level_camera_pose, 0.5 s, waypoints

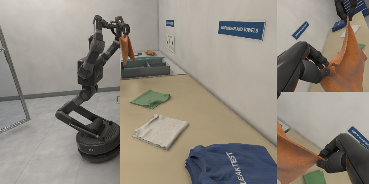R -187 144 1739, 37 93 6, 92 -37 14, 0, tips 15 37 125, 20 52 126, 4 51 127, -13 47 122, -28 49 110. L -142 148 1969, 18 92 -34, -44 38 81, 3, tips 17 -35 124, 23 -53 126, 3 -54 126, -12 -47 122, -28 -49 109. Base. Camera 1458, -2 37 93, 100 6 0
R453536685537593506592463514000t500500500i500500500m500500500r500500500l500500500 L464537742518592466456538581003t500500500i500500500m500500500r500500500l500500500 B500500500

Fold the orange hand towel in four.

R453536685537593506591462514000t502523491i500488495m501491496r500501500 L464537742518592466456538581000t500478492i496514494m501508496r499500500l500499500
